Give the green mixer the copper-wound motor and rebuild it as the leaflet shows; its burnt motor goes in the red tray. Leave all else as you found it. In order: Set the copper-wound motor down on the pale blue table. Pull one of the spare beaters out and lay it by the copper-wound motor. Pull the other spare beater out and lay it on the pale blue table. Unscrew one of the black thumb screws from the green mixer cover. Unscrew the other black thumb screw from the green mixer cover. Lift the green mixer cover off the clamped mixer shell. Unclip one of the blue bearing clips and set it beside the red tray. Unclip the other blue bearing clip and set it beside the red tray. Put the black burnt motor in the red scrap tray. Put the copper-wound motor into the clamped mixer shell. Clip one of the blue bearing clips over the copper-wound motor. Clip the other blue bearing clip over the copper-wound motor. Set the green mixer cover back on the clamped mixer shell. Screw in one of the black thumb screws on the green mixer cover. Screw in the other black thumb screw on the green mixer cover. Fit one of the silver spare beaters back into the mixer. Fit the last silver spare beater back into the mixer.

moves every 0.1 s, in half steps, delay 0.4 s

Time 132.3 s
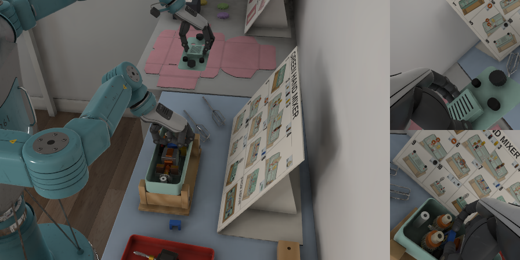C541 R484672432500600500598500480013t518527607i522564609m506544563e441619366 L499657531501600498401502515041t515481624i524425626m507424626e408616565

Rt500501500i498499500m500500506
Rt500503500i498497500m500501504
R501498498t500505500i499495500
R500496500i499495500
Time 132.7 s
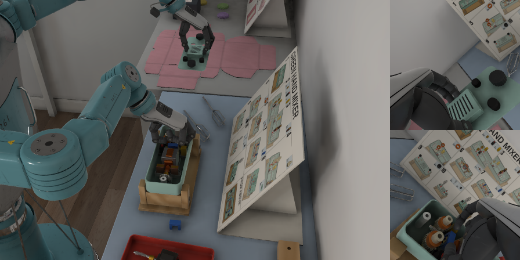C541 R484671432500600500599500485014t517526607i520568608m506543569e441618365 L499657531501600498401502515041t515481624i524425626m507424626e408616565

Rt500503500i500495500
Ri500495500
Rt500502500i501494500
Rt500502500i501494500
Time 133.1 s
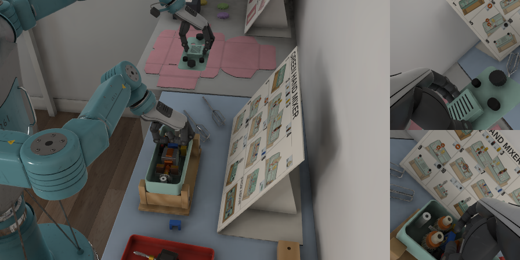C541 R484670432500600500599500485009t517530607i518564608m506543574e441618365 L499657531501600498401502515041t515481624i524425626m507424626e408616565

R500502500t500503500i501494500
R500504500t500503500i500494500
R500508500t500504499i500496499
R500510500t500504500
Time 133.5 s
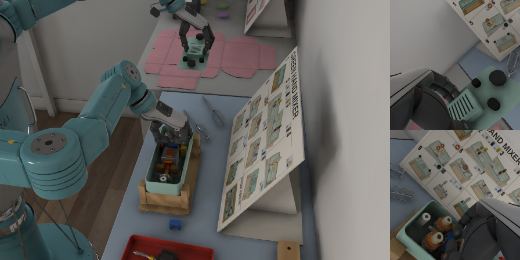C541 R484670432500600500599500485003t517533607i518557608m506543574e441618365 L499657531501600498401502515041t515481624i524425626m507424626e408616565

R500512500
R500514500t500504500e499500497
R499520497t500504500
R499526497
